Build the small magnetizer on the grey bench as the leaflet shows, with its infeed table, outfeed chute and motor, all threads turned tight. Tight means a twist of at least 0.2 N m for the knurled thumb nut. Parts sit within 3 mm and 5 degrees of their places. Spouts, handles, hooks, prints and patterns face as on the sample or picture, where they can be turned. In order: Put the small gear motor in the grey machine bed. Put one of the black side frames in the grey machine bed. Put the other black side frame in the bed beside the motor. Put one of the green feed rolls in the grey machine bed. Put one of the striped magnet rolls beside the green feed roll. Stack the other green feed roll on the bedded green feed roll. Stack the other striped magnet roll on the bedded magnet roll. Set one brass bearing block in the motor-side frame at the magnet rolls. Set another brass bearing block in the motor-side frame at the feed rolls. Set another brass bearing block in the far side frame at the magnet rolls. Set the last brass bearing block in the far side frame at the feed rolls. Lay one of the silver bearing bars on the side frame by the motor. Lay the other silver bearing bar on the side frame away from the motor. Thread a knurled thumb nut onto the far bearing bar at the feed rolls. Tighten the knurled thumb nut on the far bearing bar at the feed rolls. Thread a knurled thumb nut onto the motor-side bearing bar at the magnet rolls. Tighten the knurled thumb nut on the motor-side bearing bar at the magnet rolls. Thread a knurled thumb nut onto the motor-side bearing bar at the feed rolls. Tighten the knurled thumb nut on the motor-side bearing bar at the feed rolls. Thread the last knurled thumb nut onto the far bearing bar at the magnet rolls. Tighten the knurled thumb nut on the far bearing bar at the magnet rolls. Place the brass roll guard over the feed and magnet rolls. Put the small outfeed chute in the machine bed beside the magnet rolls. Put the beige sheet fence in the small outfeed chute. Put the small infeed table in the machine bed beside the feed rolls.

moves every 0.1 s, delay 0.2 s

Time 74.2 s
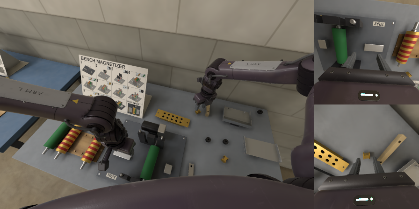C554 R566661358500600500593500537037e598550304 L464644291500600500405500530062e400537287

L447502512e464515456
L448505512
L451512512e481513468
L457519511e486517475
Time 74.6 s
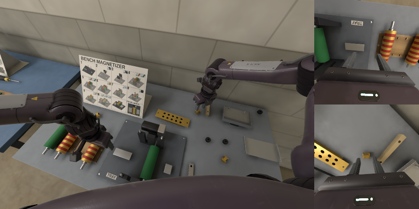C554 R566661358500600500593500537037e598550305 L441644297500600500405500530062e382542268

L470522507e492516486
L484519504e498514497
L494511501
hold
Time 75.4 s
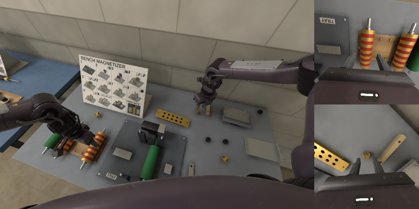C554 R566661358500600500593500537037e598550305 L421654303500600500405500530062e375550256

L501499500
L502499500
hold
hold
hold
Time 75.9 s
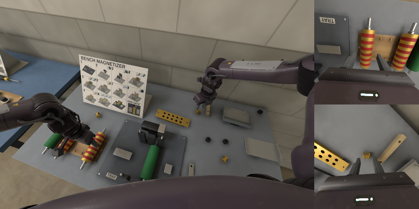C554 R566661358500600500593500537037e598550305 L421654303500600500405500530062e375550256

L500507499
L500516499
L500523498
L500527499501501500500
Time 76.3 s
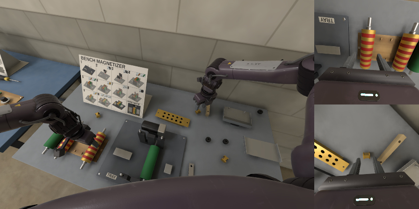C554 R566661358500600500593500537037e598550305 L421656303500600500405500530062e375550257

L500523499
L500515499
L500507498
hold
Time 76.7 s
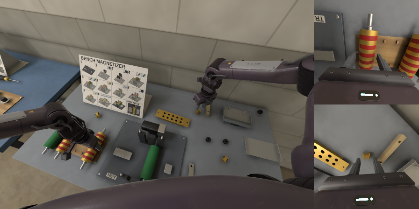C554 R566661358500600500593500537037e598550304 L421667303500600500405500531062e377554260

hold
L500499500500500500460
L500499500500500500460
L500499499500500500460
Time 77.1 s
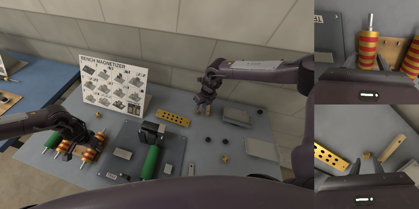C554 R566661358500600500593500537037e598550305 L421668302500600500405500531062e377555261

hold
L500499499500500500460
L500499499500500500490
L500499499500500500490
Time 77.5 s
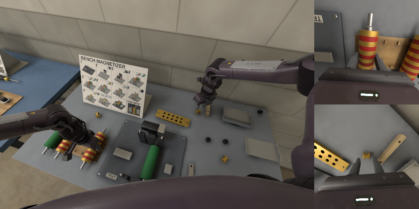C554 R566661358500600500593500537037e598550305 L421668302500600500405500531047e377555261

L500499499500500500490
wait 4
L501490499
L502479499
L510464499500500496500
L518452496498499491500
L528451494497499488500e495485488
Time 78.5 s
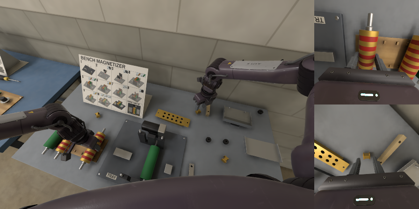C554 R566661358500600500593500537037e599550304 L422665302500600500405500531047e377554259

L536455492496500486500
L541461491496500486500
L543464492496500486500
L544467491496500485500
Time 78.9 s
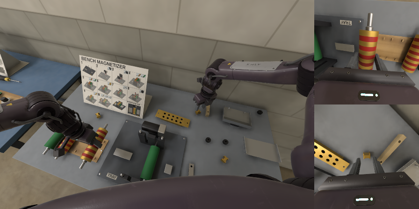C554 R566662358500600500593500537037e599550305 L433648300517598495406518530047e374550254

L546468489496500485500
L547471488496500485500
L549475488496500485500e503499509
L550483487495500484500e505501512
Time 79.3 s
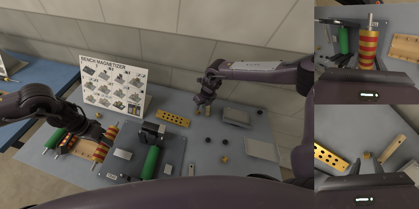C554 R566662358500600500593500537037e598550304 L451635295537592488412539527047e374549253

L549492486495501485500
L544506487497501487500
L535517490498500489500
L521520493498500492500
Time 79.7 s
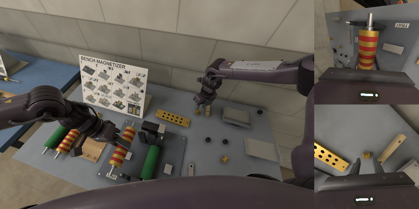C554 R566661358500600500593500537037e598550304 L472629290556581482423559524047e376550259

L509516497
L502508498500500498500
hold
hold
